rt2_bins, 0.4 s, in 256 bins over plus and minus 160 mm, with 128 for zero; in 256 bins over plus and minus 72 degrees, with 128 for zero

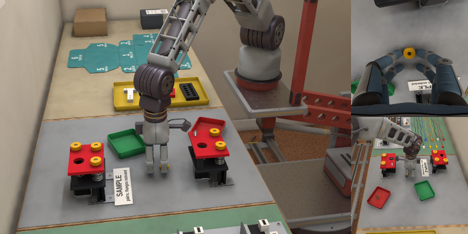R 741 457 816, -1 -1 -100, 12 99 -1, 29, tips 18 -23 147, 18 22 147, -18 22 147, -18 -22 147. Camera 839 1392 1502, -14 -86 -50, -99 16 0

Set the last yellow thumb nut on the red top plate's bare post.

0 128 128 128 128 128 128 223 128 136 128 128 123 129 128 121 128 128 132 128
